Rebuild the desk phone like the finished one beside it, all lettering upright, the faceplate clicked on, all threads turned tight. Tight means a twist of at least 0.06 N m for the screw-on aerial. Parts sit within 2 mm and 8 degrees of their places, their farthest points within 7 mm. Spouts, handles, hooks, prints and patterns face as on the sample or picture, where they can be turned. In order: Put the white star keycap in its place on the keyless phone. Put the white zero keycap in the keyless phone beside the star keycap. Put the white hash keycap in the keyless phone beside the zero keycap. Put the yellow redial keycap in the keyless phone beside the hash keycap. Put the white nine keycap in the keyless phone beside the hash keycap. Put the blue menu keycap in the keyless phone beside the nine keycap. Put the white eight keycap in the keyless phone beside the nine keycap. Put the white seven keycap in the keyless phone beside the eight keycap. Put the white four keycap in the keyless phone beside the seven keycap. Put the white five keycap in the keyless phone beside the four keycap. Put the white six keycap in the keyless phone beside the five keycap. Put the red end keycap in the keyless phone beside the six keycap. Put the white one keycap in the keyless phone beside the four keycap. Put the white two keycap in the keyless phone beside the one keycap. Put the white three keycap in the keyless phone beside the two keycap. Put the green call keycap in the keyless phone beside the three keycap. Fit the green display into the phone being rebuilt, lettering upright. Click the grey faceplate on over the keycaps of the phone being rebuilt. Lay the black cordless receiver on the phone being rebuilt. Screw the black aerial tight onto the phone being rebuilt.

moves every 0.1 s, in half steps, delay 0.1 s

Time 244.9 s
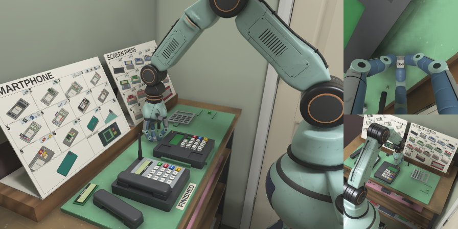C524 R486621474500600501403499525014t500485647i512507647m487507647e541498446

Rt500502499i497498498m503499498
Ri497498497
hold
hold
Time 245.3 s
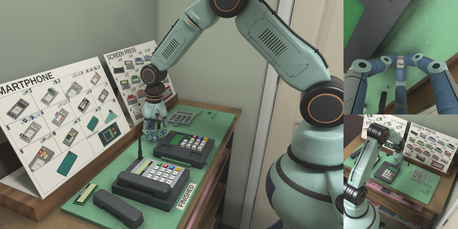C524 R486621474500600501403499525013t500485647i512507647m488507647e541498446

R500480500
R507460497498504499500
R536450490493522493500
R563448482485540487500
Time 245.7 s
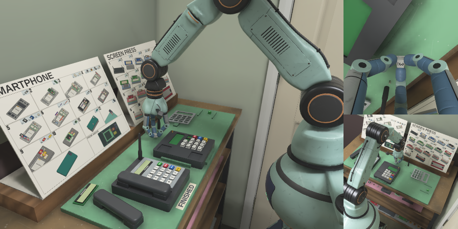C524 R487615473501600500404501528013t500485647i512507647m488507646e543495445

R578456478482550483500
R586470476483556479500
R588488473484556474500
R583502474486552474500
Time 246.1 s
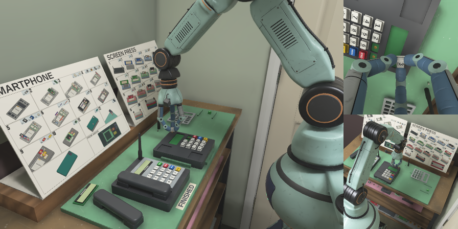C524 R505607468511598485423517561013t500485647i512507646m488507646e552487444

R559518485490538479500
R529528493495520489500
R511522498
hold
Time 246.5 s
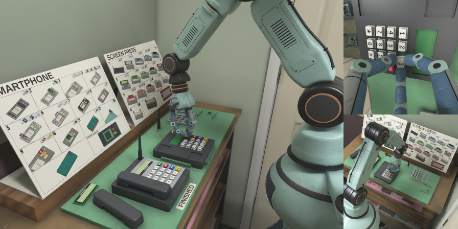C524 R516611465518595476442530576013t500485647i512507646m488507646e553487446

hold
R500500500i498498499m502498499
R500502500498500499500
R500506500495498497500
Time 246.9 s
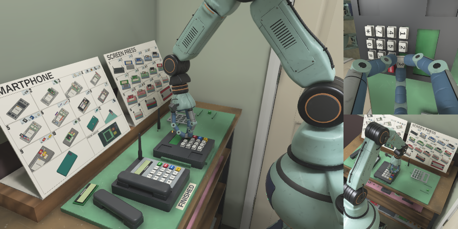C524 R516611465518595476442530576013t500485647i512507647m488507646e553488446

R500510500494496498500
R500512500496498499500
R500510500
R498506503
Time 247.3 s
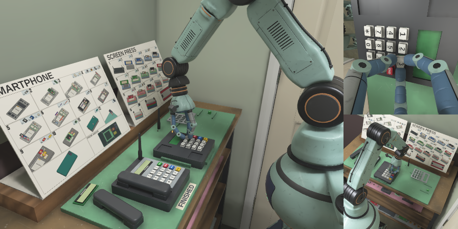C524 R517613465519594473442533574013t500485647i512507647m488507646e551490448

R497502505
R497502505
hold
R501502503
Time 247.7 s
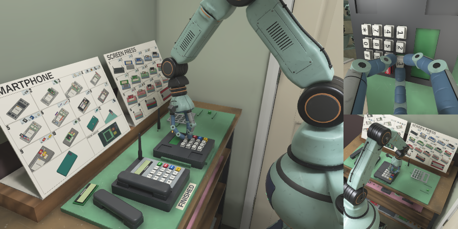C524 R516614465519594473442533574013t500484647i512506646m488506646e551490449

hold
R500502500
hold
Rt500502499i498500500m501500500
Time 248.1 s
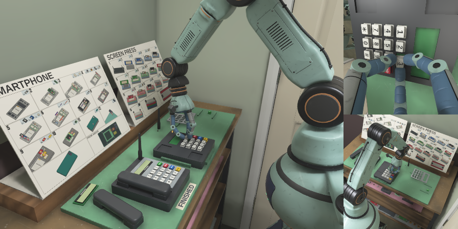C524 R516614466519594473442533574013t500484647i512506646m488506646e551490449

Rt500501500i499500500
Rt500499500i501500500m499501500
Rt500497500i503502500m497502500
Rt500496500i505503500m496502500
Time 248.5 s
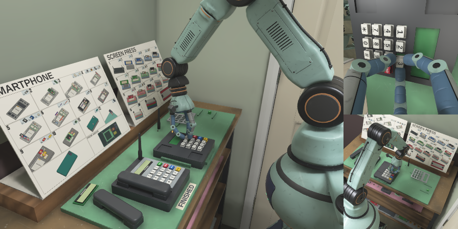C524 R516614466519594473442533574014t500483647i512506646m487507647e551490449

R500502500
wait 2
Ri504503502
hold
Ri504503502
Ri505503502
hold
R500500500i505504503
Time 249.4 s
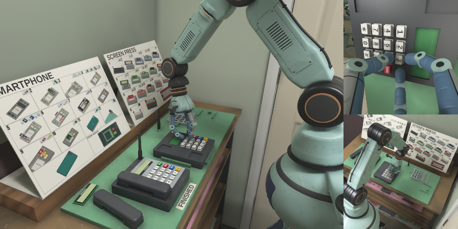C524 R516614466519594473442533574022t500479647i516507645m483508647e550490449

R502486504
R507474514502502501500
R522478549506506502500i500501500m500501500
R537490584509508504500t500501499i498499499
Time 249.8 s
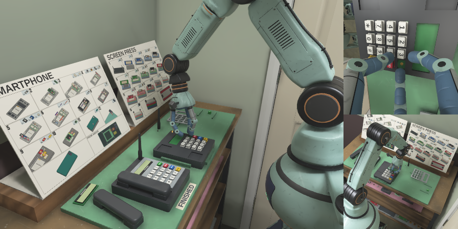C524 R517610468518595474442532575025t500479647i520511648m483508647e552489449

R544498603513510506500
R546500606514512505500i498499499m499501500
R547502605514512505500
R547502605515510506500
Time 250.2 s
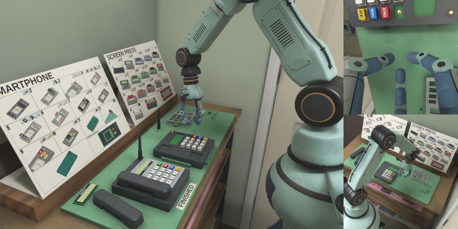C524 R527610491513597481448523582024t500480646i518510647m483509647e558488455

R547502605515510506500
R547502605515512506500
R546502604513512506500
R546500606513512506500
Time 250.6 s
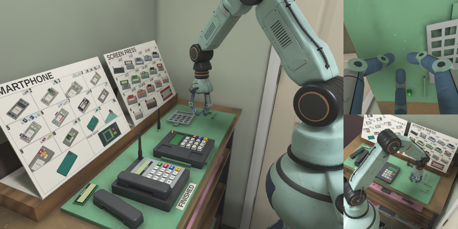C524 R537610514507599490454512588024t500480646i518510647m483510647e564490464

R546500604514512507500
R544502595513510506500
R533502573511508505500
R521502548508506503500
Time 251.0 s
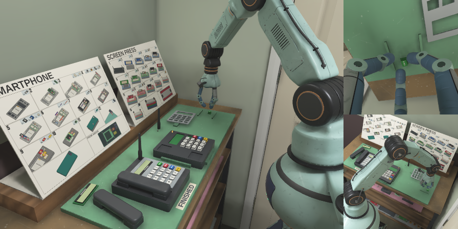C524 R547610536501600498462502592024t500480646i517510647m483510647e570494473

R510500521
hold
hold
R500500500
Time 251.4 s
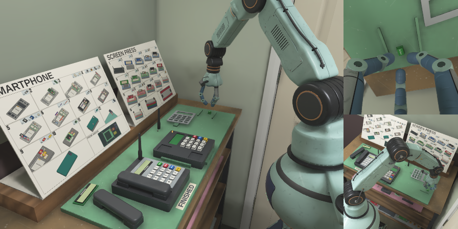C524 R549610540500600500463500593024t500480646i517510647m483510647e572495476

R500502500
R500512500500498500500
R498524499500494500500
R500534500500494500500
R500540500500496500500
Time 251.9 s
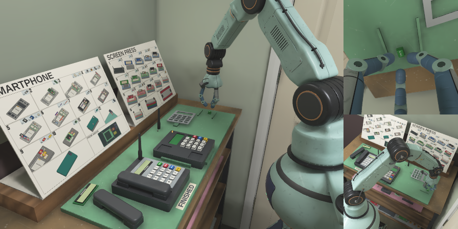C524 R549613540500600500461500592024t500480646i517510647m483510647e571497477

R500534500502496501500
R501524498
R501512498500500500500
R500504500
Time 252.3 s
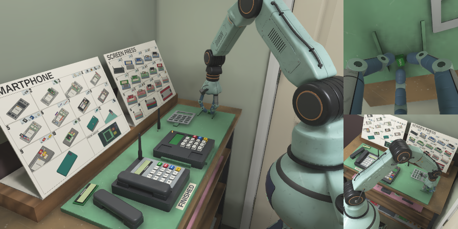C524 R549620540500600501459499591024t500480646i517510647m483510647e570500479

hold
hold
Rt500505500i495498500m505498500
hold
Rt500505500i495497500m505497500
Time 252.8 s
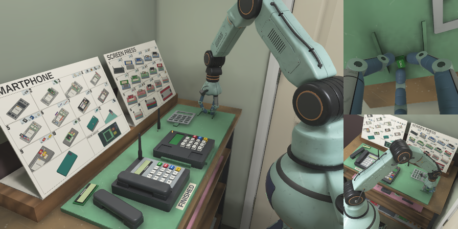C524 R549621540500600501459499591022t500481646i517509647m483510647e570500480

Rt500505500i495497500m505497500
Rt500501500i498499499m501499499
Rt500502499i496498498m503498498
hold
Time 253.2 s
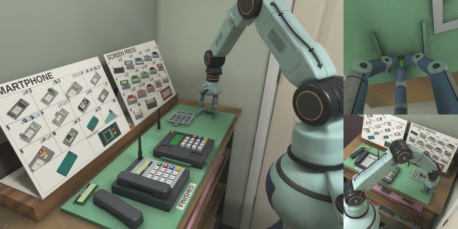C524 R549621540500600501459499591014t500485647i513508648m487508648e570500480

Ri497498498
Rm503499499
hold
hold
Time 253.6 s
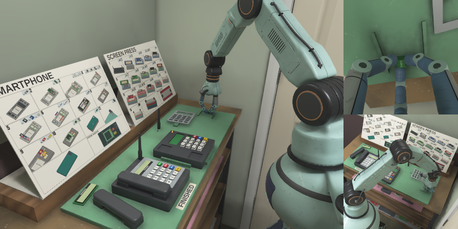C524 R549621540500600501459499591014t500485647i513508647m487507647e570500480

R500484500
R496468495
R483460462497496498500
R467460427492494494500
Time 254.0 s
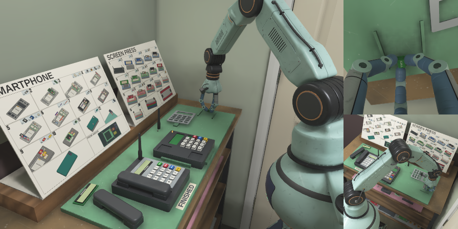C524 R548617540500600501459499591014t500485647i513508647m487507647e570498478

R459464407488492492500
R456472397488492492500
R454480394488492492500
R454484394486492493500
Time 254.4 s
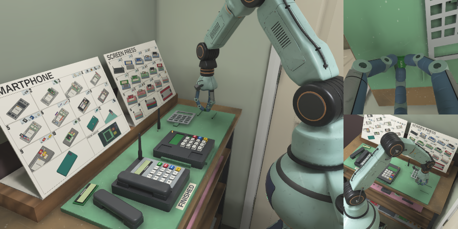C524 R540609521505600494454507589014t500485647i513508647m487507647e567490466

R454488394486492493500
R453492391486492493500
R451496391486492493500i498497499
R451502394487492494500
